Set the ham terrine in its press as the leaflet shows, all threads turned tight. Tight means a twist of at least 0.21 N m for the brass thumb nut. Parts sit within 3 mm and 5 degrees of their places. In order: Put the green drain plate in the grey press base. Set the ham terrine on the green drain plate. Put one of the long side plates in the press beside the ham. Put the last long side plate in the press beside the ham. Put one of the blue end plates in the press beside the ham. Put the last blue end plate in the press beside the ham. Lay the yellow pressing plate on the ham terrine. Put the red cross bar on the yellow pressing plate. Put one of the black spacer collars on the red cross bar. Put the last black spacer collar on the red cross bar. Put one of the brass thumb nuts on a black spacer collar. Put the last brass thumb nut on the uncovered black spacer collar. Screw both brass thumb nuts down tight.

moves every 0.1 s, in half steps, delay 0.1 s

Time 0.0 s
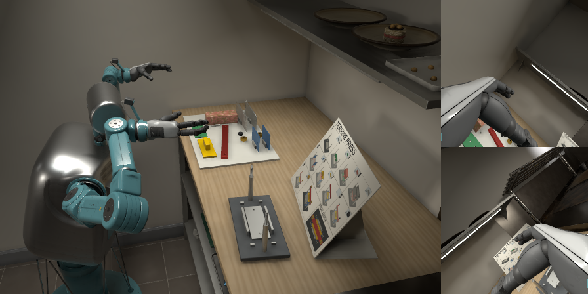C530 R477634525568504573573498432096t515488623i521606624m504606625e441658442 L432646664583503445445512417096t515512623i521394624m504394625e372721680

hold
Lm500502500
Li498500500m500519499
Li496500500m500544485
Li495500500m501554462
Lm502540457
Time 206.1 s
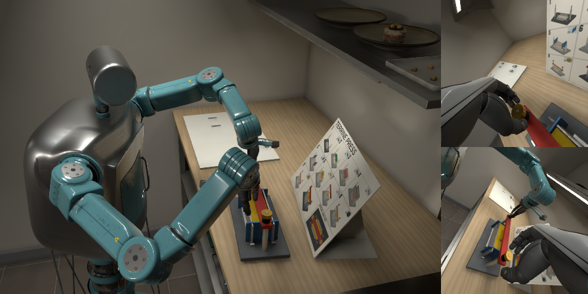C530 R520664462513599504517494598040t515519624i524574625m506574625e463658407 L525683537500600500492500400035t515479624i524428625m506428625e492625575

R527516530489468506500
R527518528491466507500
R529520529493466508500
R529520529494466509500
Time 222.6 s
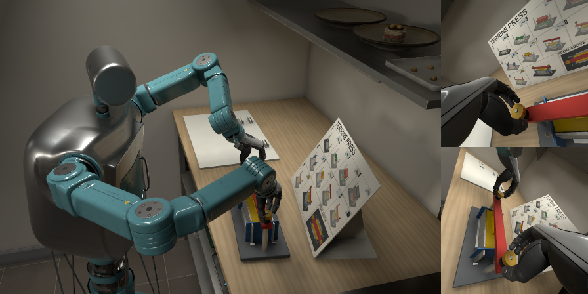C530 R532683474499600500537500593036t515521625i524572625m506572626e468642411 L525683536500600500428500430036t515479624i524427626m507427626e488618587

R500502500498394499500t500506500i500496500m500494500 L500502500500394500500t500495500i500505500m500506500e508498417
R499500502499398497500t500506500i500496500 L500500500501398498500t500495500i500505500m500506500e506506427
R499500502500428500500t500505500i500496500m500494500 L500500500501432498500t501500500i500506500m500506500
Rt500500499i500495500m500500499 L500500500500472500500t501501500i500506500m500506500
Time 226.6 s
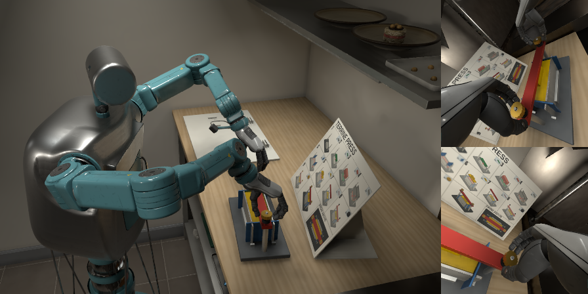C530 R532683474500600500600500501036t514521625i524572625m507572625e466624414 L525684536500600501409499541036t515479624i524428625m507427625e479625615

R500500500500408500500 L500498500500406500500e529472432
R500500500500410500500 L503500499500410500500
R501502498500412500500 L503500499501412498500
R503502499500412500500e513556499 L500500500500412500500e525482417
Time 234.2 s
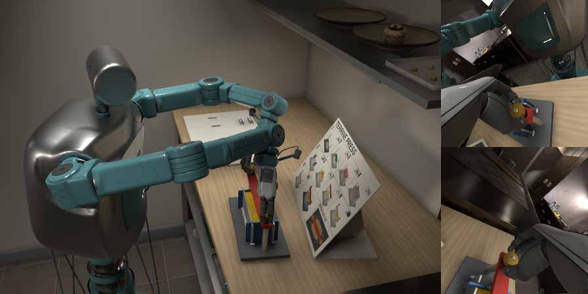C530 R533683474500600499486499401028t512524625i524566625m506567626e480628455 L525684536499600500553500585028t516475624i524432625m505433625e490642602

R497500501502396501500t501498500i500503500m500502500 L499500504501396498500t500502500i500497500m500497500
R497500501500390500500t501497500i500504500m500505500e475460412 L500500500499390497500t500503500i499497500m500497500
R499502502500396500500t502497499i500504500 L501500498498394499500t500502500m500498499
R497500501501404503500t502499500 L499498497498402499500i500499500
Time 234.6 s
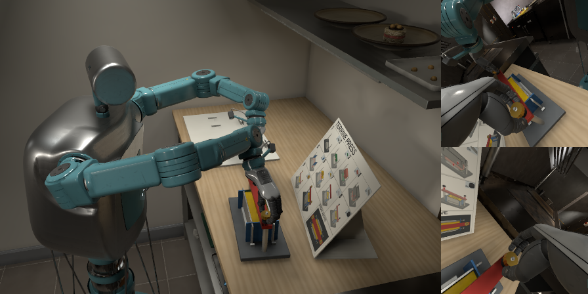C530 R533683474501600500559499419036t514521624i524571625m506572626e475620437 L525684537500600502480498598034t515478624i523428626m505429625e481638618

R497498501502410501500 L498498499498410499500
R498500499500412500500t500501500 L498500499498412499500m501499500
R500502500500412500500 L500500500498410499500
R500502500500408500500 L501500498500406500500t500501500
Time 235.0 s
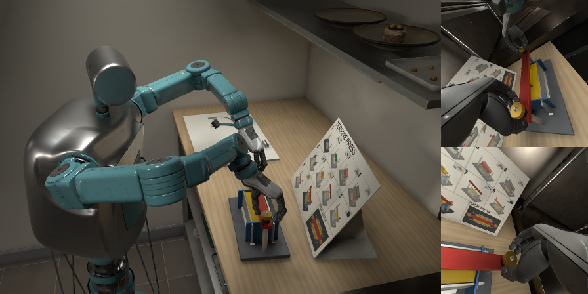C530 R532683474500600500596500473036t515521624i524572625m506573626e469622420 L525684537500600501424499565035t515478624i524428625m506428625e478632620

R501500498502402501500 L501498498500400500500
R501500498502402501500e471528448 L501498498499400497500
R501502498500408500500 L503500499499406497500
R502500501500414500500 L502500501500412500500
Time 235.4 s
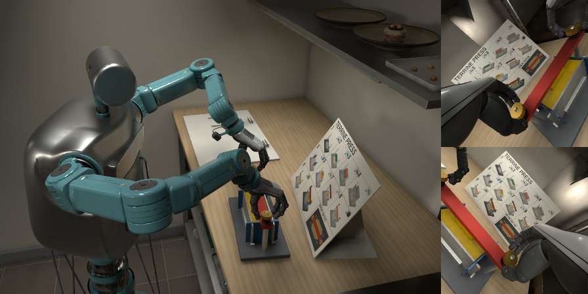C530 R532683474500600500591500541036t515521624i524572625m506573626e463628408 L525684536500600500400500500036t515479624i524428625m506428625e484628608

R502500501500414500500 L500500500500414500500e528480421
R500500500500414500500e517558505 L500500500500414500500
R501500498500410500500t500505500i499496500m500494500e529576520 L500500500502410501500t500495500i500505500m500504500e521476416
R501502498500400500500 L498502499502402501500e508460404
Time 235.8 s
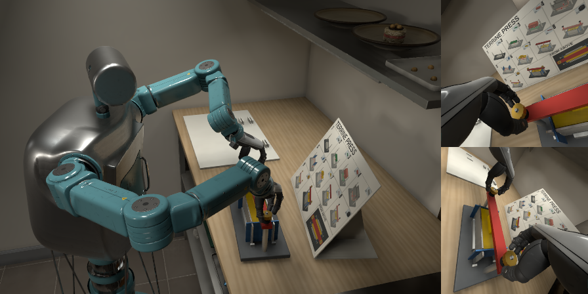C530 R532683474500600500549500587034t515522624i524571625m506571626e466640409 L525684537499600500420500440034t515478624i524429626m506429625e489624592

R500502500500412500500i500496500m500494500 L501500498501414498500i500506500m500504500e498454413
R499500502501452498500t500504500i500496500m500494500 L501498498501454498500t500501500i500506500m500504500
Rt500501500i500499500m500498499 L499500502500486500500i500503500m500504500
Rt501507498i500498499m500497498 Li500500499m500505500
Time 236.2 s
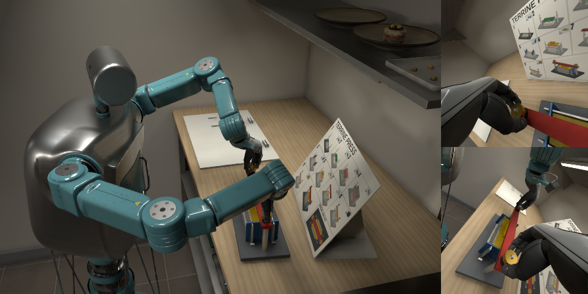C530 R532683474500600501511499599027t515525625i524568625m506566626e471644416 L525684536500600501449501414028t515477624i524435626m506434625e489618580

Rt501513497i499496499m500495498 Lm500505500
Rt501514497i499495499m500494498 Lt500498500i499503500m500500499
Rt501514497i499494499m500493498 Lt501492499i499506500m500502499
R497500501i499493498m500492497 Lt501489498i499507499m500504498
hold
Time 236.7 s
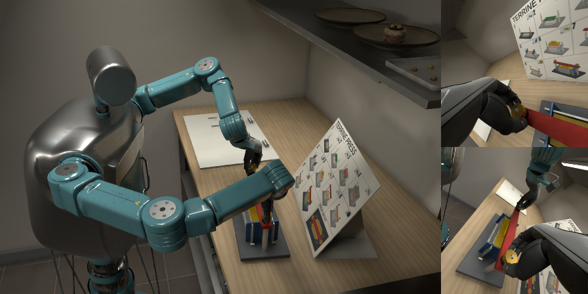C530 R532683474500600500512500599024t515527624i523567625m507566625e471644416 L525684536500600501449501414025t515475624i524435626m507436625e489618581

Rt501514496 Lt500490498i499508498m500506499
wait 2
R500500500499542502500 L500500500500542500500t501488498m499505498
R500500500499584502500 L500500500500584500500t501486496i499509497m499506497e485486565
R497498501501598498500 L498500499500600500500t501485496
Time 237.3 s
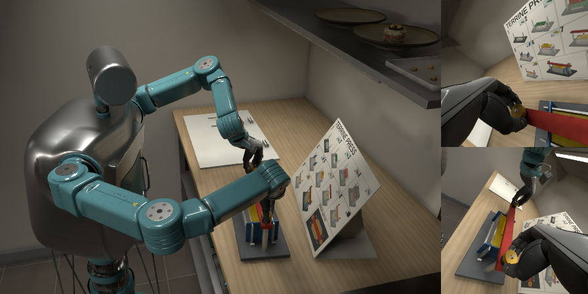C530 R532683474499600499540501592024t515527624i523567625m507566625e467642411 L525684537500600501426501433024t515475624i524436626m506437625e488617587

R497500501501594498500 L498500499499596502500
R499500502500592500500 L500500500499592502500e475506585
R499500502500592500500e499484502 L498500499500590500500
R499498502501592498500 L498500499500590500500
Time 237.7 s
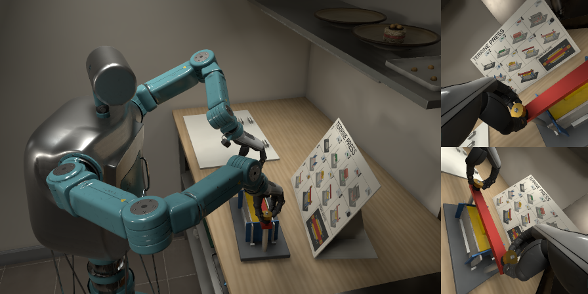C530 R532683474499600499589501546024t514527624i523567625m507566625e464636407 L525684536500600501400500494024t516474624i525435626m506436625e483618604

R500500500501594498500t504514496i500495499 L498500499499594502500
R499498502500598500500 L497500501499598502500e471528566
R501498503500596500500 L497500501499596502500
R501498503498588499500 L499500502499588502500t501487497i498511497m500507498
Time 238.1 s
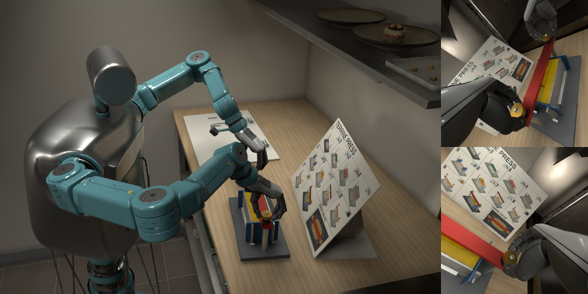C530 R532683474499600501598501479025t514527624i524567625m507566625e469632416 L525684536500600502420499560023t515474624i525435626m506435625e478624617

R501500503498584499500 L499500502499582502500
R501498503498586499500e533490574 L499500502499584502500e509552506
R502498501500590500500e530488581 L499500502499588502500e525574491
R502500501499594502500e524478590 L499500504499594504500e531578476
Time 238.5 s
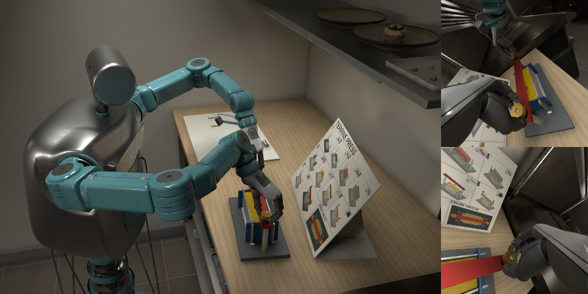C530 R532684474500600501567501425025t514526624i524566625m507565625e476631430 L525684536501600501470499595023t515474624i525435626m506435625e480635619

R502500501497602501500e518472600 L499500504501604503500
R502500501497610501500t503510498i499497500m499496499e514476611 L499500504501610503500t501492498i498507498m500505498
R502498501498612499500t501502500i500499500m500499500e514500611 L499500504501612503500t500498500i500502500m500501500
R502498501498592499500t500499500i500501500m500501500 L499500502501590503500t500501500i500499500m500499500
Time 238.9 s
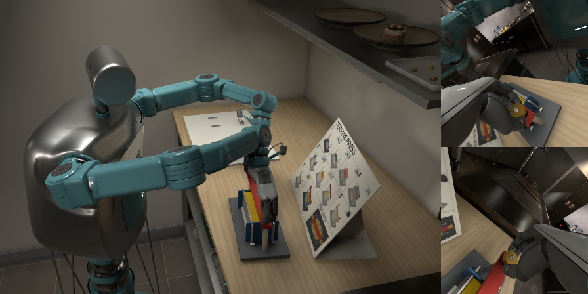C530 R532683474500600500496500400026t514525624i524566625m506566625e479627452 L525684536501600500545499589025t515474624i525434626m506434626e488642605

R502500501500514500500i500502500m501501500 L499500502501514503500t500502500i500499500
R500500500500436500500t501499500i500503500m500502500 L499500502502436501500t500502500i500499500m500499500
R497496501500396500500t501498500i500503500m500502500 L499500504502396501500t500503500i500498500m500498500
R497498501500390500500t500497500m500503500e473454416 L499500502500388500500t500504500i499493499m500495499e455482579
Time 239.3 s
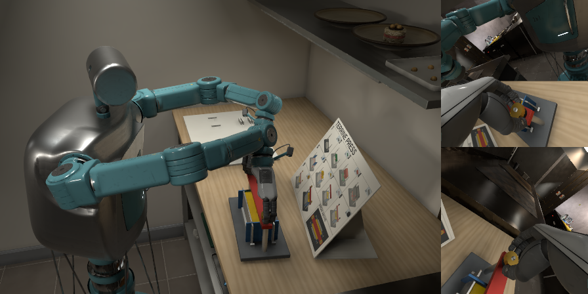C530 R532683474500600500521500402031t514523624i524569625m507568626e478625446 L525684537500600502522498598030t515477624i525432626m506431626e486642610

R500502500500396500500t500498500 L502500501498394499500t500502500m500495499
R499500502500404500500i500501500m500503500 L500498500496402499500i499496499
R499500502500408500500t501500500i500501500 L499498497498406499500i499500500m501499500e478464523
R498500499499410502500i500502500 L499500497498408499500m501501500
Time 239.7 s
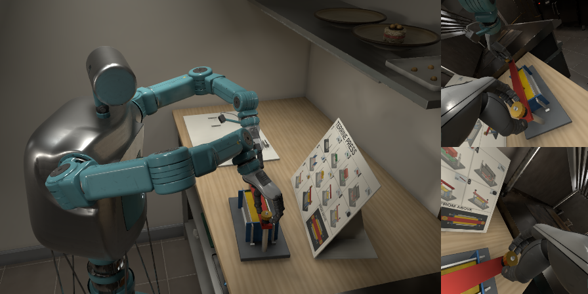C530 R532683474500600500581500442035t514521624i524571625m507572626e472620429 L525684537500600502451499587037t515479624i524426625m506426625e479636620

R498500499499410502500 L499500497498408499500
R500500500502406501500 L500500500498404499500i500501500m500501500
R500502500502400501500 L503498499498400499500
R501502498500402500500 L503498499498402499500
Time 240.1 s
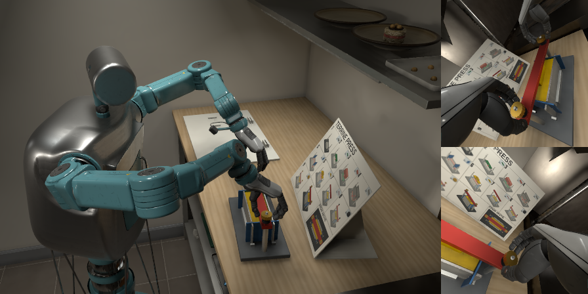C530 R532683474500600500600500508036t515521624i524572625m507572626e465624413 L525684537500600501406500535036t515479624i524427626m507427625e481631616

R501500498500408500500e481526462 L501500498500406500500
R503500499502412501500 L500500500500410500500
R503500499500414500500 L500500500501412498500
R500502500500416500500e516564502 L501502498500414500500e529492421
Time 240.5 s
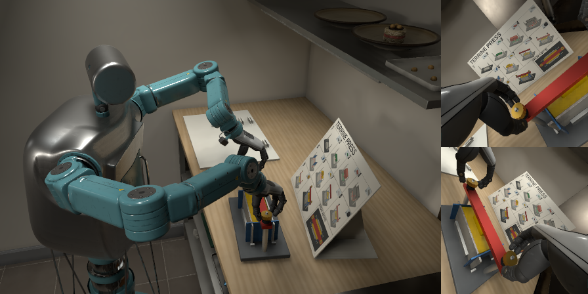C530 R532683474500600500575500567036t515521624i524572625m507572626e463632407 L525684537500600500405500470036t515479624i524427626m507428625e488628601

R502500501500410500500t500505500i500496500m500494500e529578520 L501500498500410500500t500496500i500505500m500505500e518476417
R501502498500400500500 L500500500502402501500e508454404
R498500499501412498500t500505500i500496500m500494499 L500498500500416500500t500496500i500505500m500505500e499450418
R497500501501452498500t500504500i500496500 L500498500501454498500t500501500i500506500m500505500
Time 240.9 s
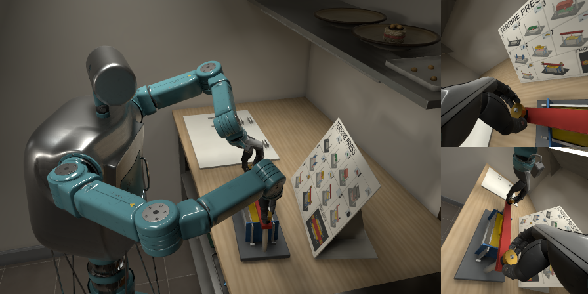C530 R532683474500600501518499598028t515525624i524569625m507568626e470643414 L525684536500600501443500418028t515476624i524432626m507432625e490621583

Rt499500500i500501500m500499499 Lm500505500
R499500502t500505499i499499500m500497499 Li500501500m500506500
Rt501511497i499497499m499494498 Lt501495499i500502499m500501499
R500500500500518500500t501515496i499494499m499493498 L500500500500520500500t501490499i499505499m500503498e494486510
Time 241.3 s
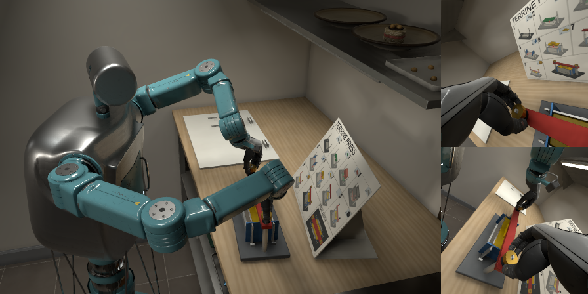C530 R532683474500600500512500599026t515526624i523568625m506567625e471644416 L525684537500600501448501415027t515477624i524435626m507436626e490620582

R500500500498558499500 L500500500499558502500t501485497i499508498m499506497
R500500500498590499500t501514496m500493498 L500500500499588502500t501490498i499506498m499505498e482484566
R500500500500596500500i500494499 L500500500500596500500
R500500500502594501500 L500500500500594500500t500490498i499506498m500505498
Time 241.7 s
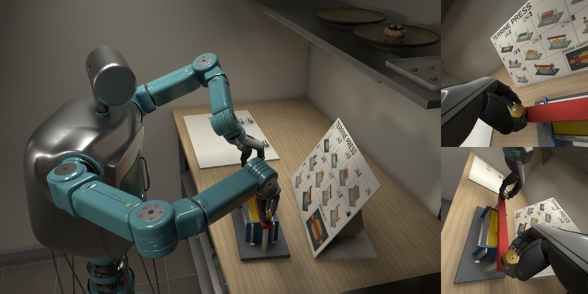C530 R532683474500600499561501579025t515527624i524567625m506566625e465639408 L525684536500600501411501454024t516475624i524435625m506436625e487617593

R499500502502592501500e490474494 L500500500499592502500t499489497i499507498e473514588
R499500502502592501500e505490509 L497500501499590502500m500506498
R502500501500592500500 L497500501500592500500
R502500501500596500500 L497500501499594502500t499488497i499508498e470526570
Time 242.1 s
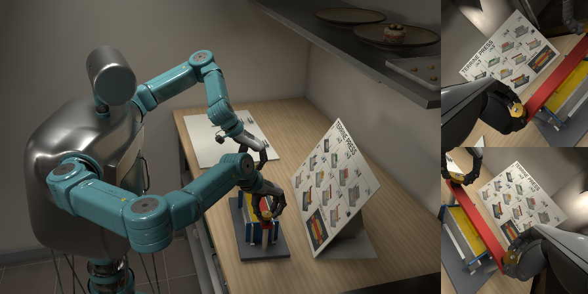C530 R532684474499600500597501524025t515527624i524567625m506566625e465635409 L525684536500600501402500519024t516474624i524435625m506435625e481621610

R502500501500598500500 L499500502499596502500m500507497
R500500500500594500500 L499500502499592502500i498509497
R500500500500588500500 L499500502499586502500
R502500501500586500500e534486572 L499500502499582502500
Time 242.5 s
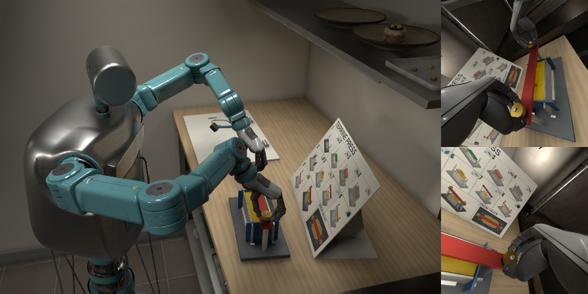C530 R532684474500600501591500458025t514526624i524566625m506566625e472632420 L525684536500600501435499576024t516474624i524434625m506435625e477627619

R502500501499588502500 L499500502499586502500e515558500
R500500500499590502500e529484585 L499500502499590502500e528576483
R500500500499598502500e523478593 L499500502500598504500
R500500500499608502500t503514497i499496499e520478607 L499500504501606503500t498489498i499509498
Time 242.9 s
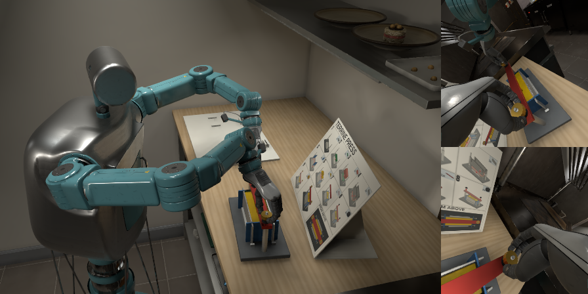C530 R532684474500600500546500411025t514526624i524566625m506566625e478629437 L525684536501600501495499600024t517474624i524434625m506435625e482639616

R500500500499612502500t502507499i499498499m500497499e513482613 L499500504501612503500t498495499i500505499m500503499
R500500500500612500500t500501500i500501500m500501500 L497500503501612503500t499501500i500501500m501500500
R500498500500564500500t500499500 L495500502500564504500t499502500i500500499m500499500
R497500501499478502500t500499500i501503501m500501500e494482487 L497500503501480503500t500503500m500499500
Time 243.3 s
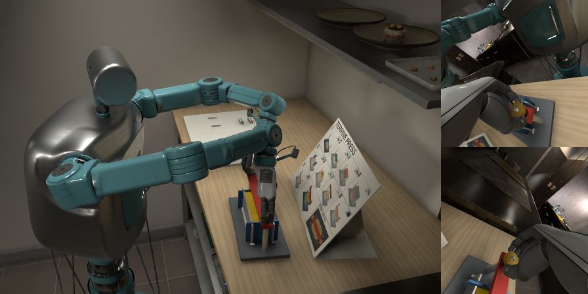C530 R532684474500600500479500402028t513524624i524566625m506567625e480629456 L525684536501600500559500581027t516475624i524432626m506434626e490643600

R497498503500416500500t502502500i500496500m500499500 L497500503502416501500t499496499i499504499m500502499
R497498503500392500500t502502500m500499500 L497498503500390500500t500490498i499507499m500506498
R499500502500408500500i500497500 L500500500497406501500t500485497i499509498m500509497
R499502502499450502500t500506499i499498499m500498499 L503500499497450501500t501487497m500510496e478484532
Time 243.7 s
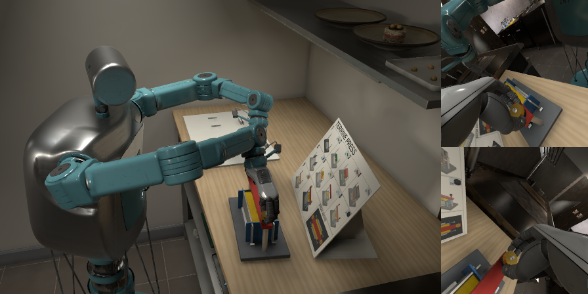C530 R532683474501600500543499410027t516524625i524565626m506567625e476621441 L525684536501600501499499600024t514473624i524434625m506433626e483641615

Rt500512497i499496498m500495498 L502500501m500509497
Rt500516496i499493498m500493498 Lt504487497
Rt499510498i499494499m500495499 L502500501500498500500i498506499
Lt505487497
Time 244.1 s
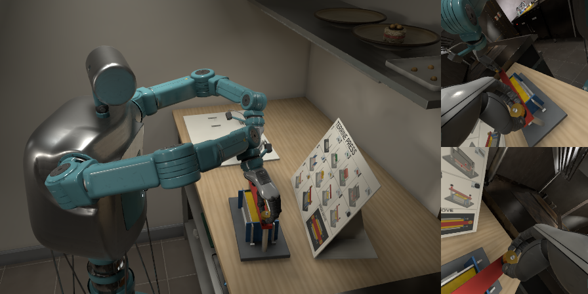C530 R532683474500600499549500413025t516526624i524566625m506566625e476621440 L524684536500600501493499600024t513473624i525435625m506433626e482639616

Rt499511497i499494498m500495498
Rt500520494i499490497m499491496 Lt506479494i498510497m499513495
Rt501531489i498484495m499486494 Lt507468488i497516495m499518493
Rt502533487i497483494m499485493 Lt507467487i497516494m499518492
Rt502533487i497482494m500484493 Li497517494m500519492
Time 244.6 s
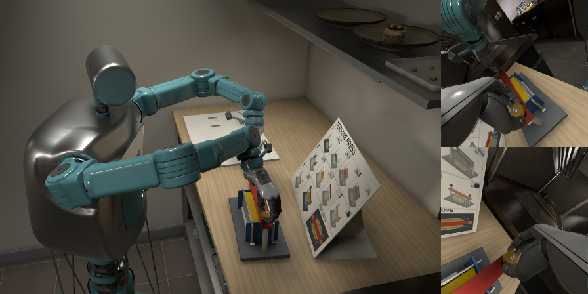C530 R532683474500600499548500412023t515527624i524565625m506565625e476621440 L524684536500600501493499600022t514472624i524435625m506433625e482639616

hold
Rt501527490i498485495m500487495 Lt507467486
R500500500500506500500 L502500501500506500500
R500500500500522500500t501530489i497484495m499486495 L502500501500520500500
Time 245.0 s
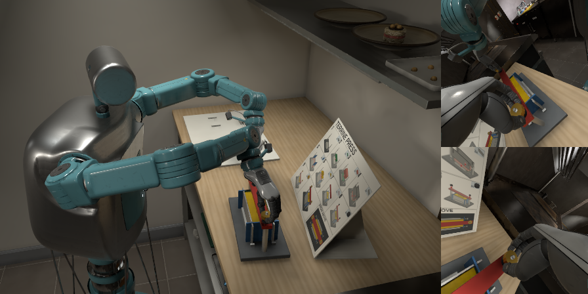C530 R532683474500600500548500412023t515527624i524565625m506565625e476621440 L525684536500600501493499600022t514472624i524435625m507433626e482640616

R501500498500534500500e508506529 L502500501500532500500
R501500498502538501500m500485494 L500500500499536502500
R499500497500536500500t505533487i497483494m500484493 L500500500500536500500
R498500499500532500500 L498500499500532500500t502470488m499517493
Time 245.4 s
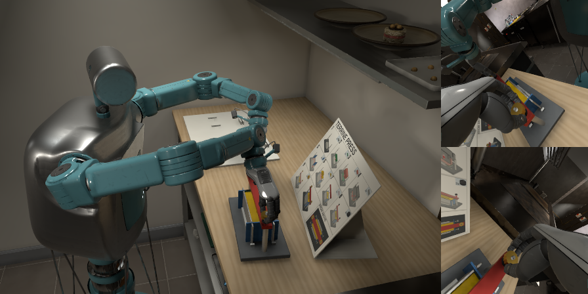C530 R532683474500600500526500403022t511527624i524564625m506566625e478623446 L525684536500600500516500599022t519471624i524434625m506434625e485642611

R498500499500528500500 L497500501502528501500m499516493
R498500499500526500500t507533487 L497500501502526501500t499468486i497519493
R498500499500526500500 L497500503500526500500
R498500499500524500500 L495500502500526500500t497468486
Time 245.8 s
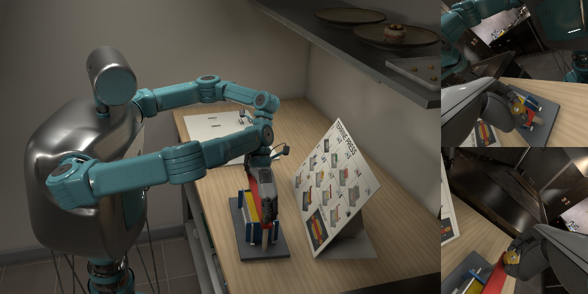C530 R532683474500600500506500400022t511527624i525563625m506565625e479626450 L525684536500600500535500594021t523471624i523433625m505436625e488643607

R498500499500524500500 L495500502502524501500t495469487i498520493
R498500499500522500500t509533486 L495500502502522501500e507494481
R496500500500516500500 L495500502500518500500
Lt493469487
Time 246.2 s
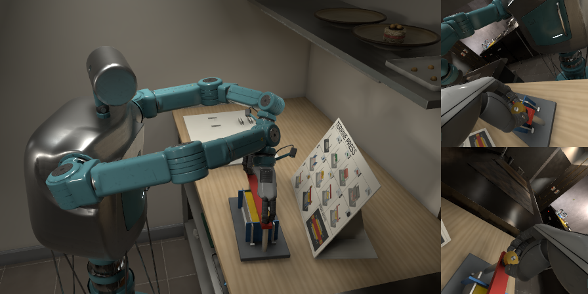C530 R532684474500600500490500401022t510527624i525563625m506566625e480628454 L525684536500600500549500587021t523471624i524433625m505436625e489642603

hold
hold
R498500499500498500500t505519494i498491497m500491496 L495500502502498501500t496482495i499511497m501508497
R498500499500492500500t500502500i500499500m500499500 L495500502502494501500t500498500i500501500m500501500
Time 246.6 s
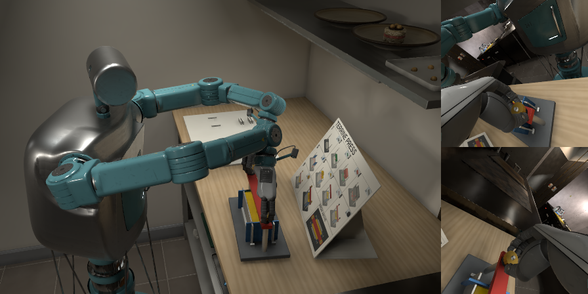C530 R532684474500600500488500401022t511527624i525563625m506565625e480628454 L525684536500600500551500586021t523471624i524433625m505436625e489642603

R498498499500486500500t500499500i500501500m500501500e496486490 L497500503502488501500t500501500i500499500m500499500
R497500501500482500500t500499500i500502500m500502500 L497500503500484500500i500498500m500498500
R499500502500478500500t500499500i500502500m500502500 L497500503500478500500t500501500i500498500
R500500500500472500500t500499500i500502500m500503500 L497500501500472500500t500502500i500498500m500498500
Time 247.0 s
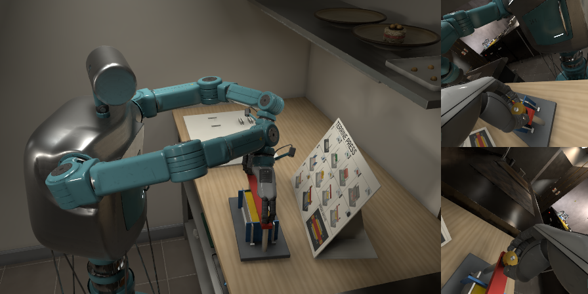C530 R532684474500600500499500400027t511524624i525566625m506567625e479625451 L525684536501600500542499591026t523473624i524431626m504433626e488642606

R500500500500462500500t501494500i499508500m500507500 L498500499500460500500t498507500i500494500m501493499
R500498500500450500500t504504500i498497500m500497500 L497502501500448500500t492498500i500504499m502500499
R500498500500442500500t504506500 L499500502500442500500t493496500i500506500m502500500e474484543
R500500500502446501500m500495500 L500498500500446500500i500506500m501499500
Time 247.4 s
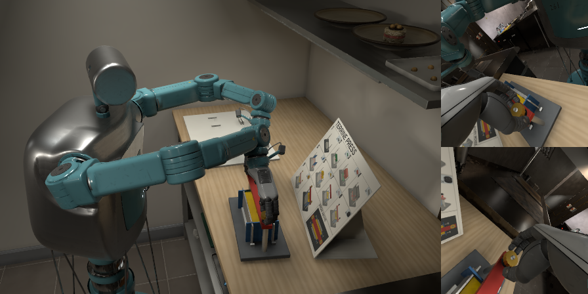C530 R532683474500600499530499405030t514524624i524568626m506569625e477622443 L525684537500600501512499599030t518475624i524430625m506430625e484641614

R500500500502466501500t501500500i500500499m500495500e491486475 L501498498498466499500t499499500i500499500
Rt500512497i499493498m500495498 Lt501488497i499506498m500506498
Rt501525492i498487496m500490496 Lt503476492i498512496m500513496
Rt501528491i498486496m500489495 L500500500t502479493i498511497m500511497
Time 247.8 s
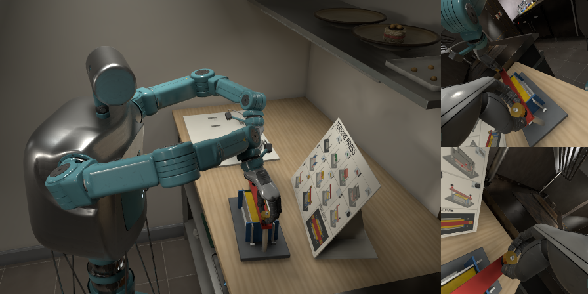C530 R532683474500600500549500413024t516526624i524566625m506565625e476620440 L525684536500600500491500600025t515473624i524432625m506432624e482639617

R500500500501502498500t501524492i498488496m500490495 Lt502479493i498511497
Rm500490496 Lt502477493i498512497m499509497
hold
L500500500502502501500
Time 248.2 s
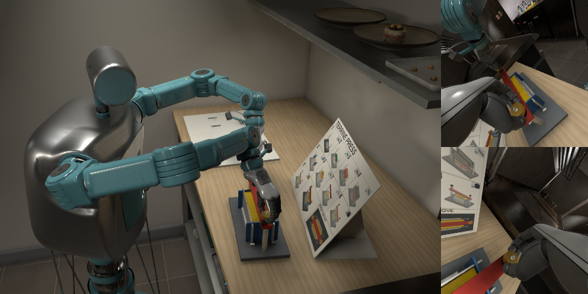C530 R532684474500600500549500413023t515527624i523565625m506565625e476620440 L525684537500600500491500600024t515472624i524433625m506432624e482640617

hold
R501500498500504500500 L501500498500504500500
R500500500500516500500 L501500498500516500500
R500500500500528500500 L500500500500528500500
